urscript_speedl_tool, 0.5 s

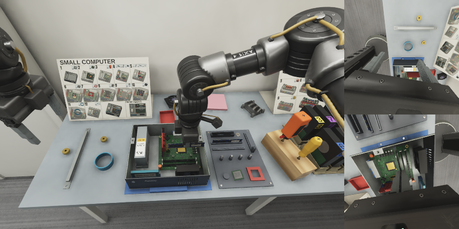R 53 517 341, 0 100 0, 4 0 -100, 2. L -330 344 284, 0 100 0, 18 0 98, 87. Base. Head -3 47. Camera 650, 0 73 68, 100 0 0

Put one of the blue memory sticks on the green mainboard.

speedl(in_tool([-0.038, 0.009, 0.118, -0.01, 0.01, 0.00]), a=5) # right
rq_move(255) # right
speedl(in_tool([0.000, 0.000, 0.000, 0.00, 0.00, 0.00]), a=5) # left
rq_move(53) # left
set_base([0.000, 0.000, 0.000])
set_head([0.00, 0.00])
